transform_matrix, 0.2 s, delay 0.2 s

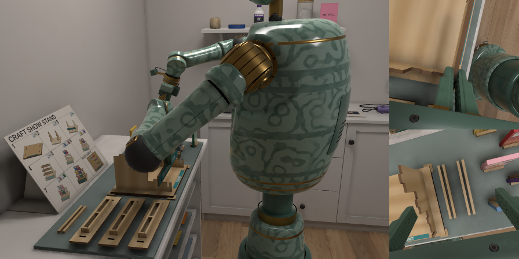R 554 -209 240, 33 10 -94, 27 -96 0, 110. L 375 55 137, 9 -33 -94, -96 -28 0, 5. Base. Camera -237 1067 636, 43 -85 -31, -90 -44 -2
right matrix: 0.903 0.272 0.333 0.554 0.255 -0.962 0.096 -0.209 0.346 -0.002 -0.938 0.240; gripper: 0.110
left matrix: 0.260 -0.961 0.092 0.375 -0.902 -0.276 -0.332 0.055 0.344 0.004 -0.939 0.137; gripper: 0.005
base: 0.000 0.000 0.000

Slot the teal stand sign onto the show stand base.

right matrix: 0.903 0.272 0.332 0.554 0.255 -0.962 0.097 -0.209 0.346 -0.002 -0.938 0.240
left matrix: 0.259 -0.961 0.097 0.398 -0.901 -0.276 -0.335 -0.024 0.348 0.000 -0.937 0.128; gripper: 0.000
